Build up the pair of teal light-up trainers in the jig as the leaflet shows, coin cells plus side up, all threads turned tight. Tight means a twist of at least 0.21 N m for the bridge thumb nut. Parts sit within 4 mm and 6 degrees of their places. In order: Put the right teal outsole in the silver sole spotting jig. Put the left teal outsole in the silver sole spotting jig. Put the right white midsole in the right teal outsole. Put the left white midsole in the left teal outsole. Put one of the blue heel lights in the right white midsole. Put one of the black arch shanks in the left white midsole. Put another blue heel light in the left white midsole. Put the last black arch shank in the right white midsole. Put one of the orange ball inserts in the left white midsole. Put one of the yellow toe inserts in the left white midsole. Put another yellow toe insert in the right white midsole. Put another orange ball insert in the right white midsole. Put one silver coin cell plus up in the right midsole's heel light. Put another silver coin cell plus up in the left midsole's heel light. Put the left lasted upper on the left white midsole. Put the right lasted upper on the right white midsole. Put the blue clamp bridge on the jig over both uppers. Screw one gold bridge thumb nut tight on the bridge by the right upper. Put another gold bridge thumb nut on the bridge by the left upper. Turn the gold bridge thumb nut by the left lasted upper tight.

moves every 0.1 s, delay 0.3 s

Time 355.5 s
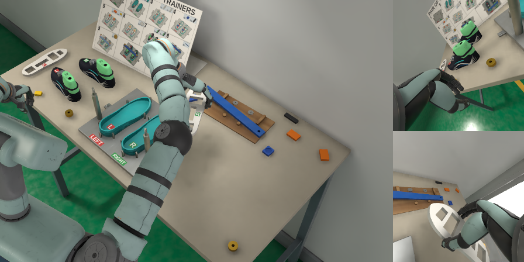C550 R499747489501600500597499475059t514505604i517576605m503576605e481706420 L362778516500600500475500403021t513478604i517444605m503444605e287716466

B503567457
B503569455
B503569455
B503569455
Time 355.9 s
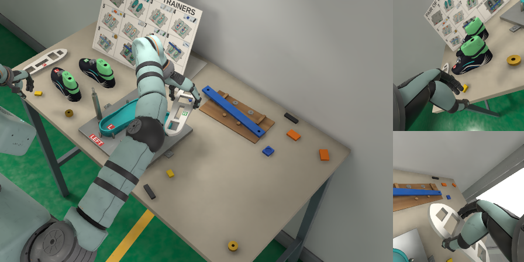C550 R490747490501600500593499463059t513504604i517576605m503576605e464706425 L357778534500600500463500407021t513478604i517444605m503444605e278716494

B503568456
R500499498 B503566457
B503563459
B503560462
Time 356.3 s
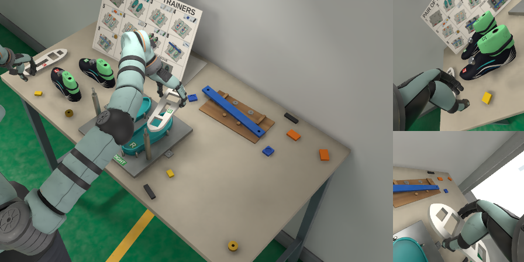C550 R481747493501600500587499451059t513504604i517576605m503576605e446706431 L356778555500600500451500413021t513478604i517444605m503444605e271716526

B502555465
B502550468
B502544471
B501537475
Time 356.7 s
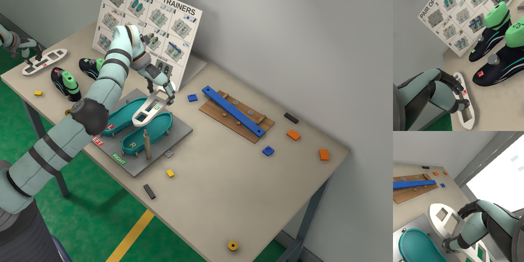C550 R473747497501600500580499440059t513504604i517576605m503576605e431706439 L357778573500600500440500420021t513478604i517444605m503444605e269716555

B500530480
B500523485
B500516490
B500508495
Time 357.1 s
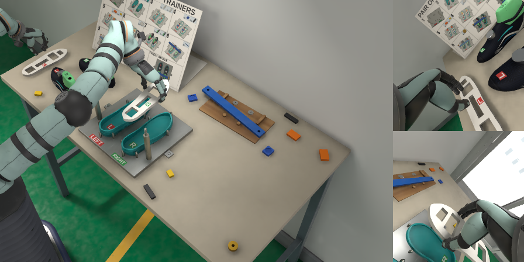C550 R468747499501600500575499434059t513504604i517576605m503576605e422706444 L359778585500600500434500425021t513478604i517444605m503444605e270716573

hold
hold
hold
Rt499515499i501490500
